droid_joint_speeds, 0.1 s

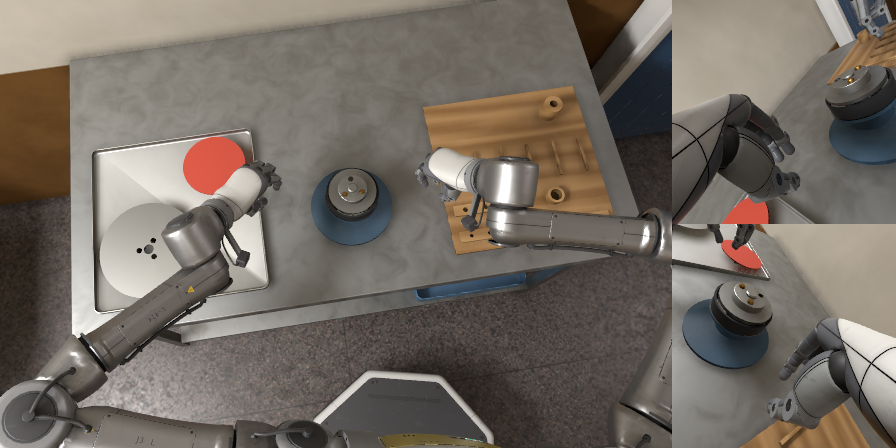R joints 88 48 -71 118 72 -60 44, 598 25 121, 1 0 -100, 63 77 1, 14, tips 15 29 134, 16 72 136, 7 47 80, -11 43 71. L joints 37 105 -47 133 55 -20 45, 571 359 114, 31 -16 -94, -83 43 -34, 22, tips 15 -32 134, 25 -70 136, 6 -69 136, -11 -70 131. Torso joints 543. Base. Camera 198 177 1138, 29 4 -95, 7 -100 -2

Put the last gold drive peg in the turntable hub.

[-0.21, 0.52, 0.03, 0.09, 0.33, 0.25, -0.70, 0.86, 0.000, 0.000, 0.000, 0.000, 0.000, 0.000, 0.000, 0.000, 0.000, 0.000, 0.000, 0.000, 0.00, 0.00, 0.00, 0.00, 0.00, 0.00, 0.00, 0.79, 0.000, 0.000, 0.000, 0.000, 0.000, 0.000, 0.000, 0.000, 0.000, 0.000, 0.000, 0.000, 0.000, 0.000, 0.000, 0.00]
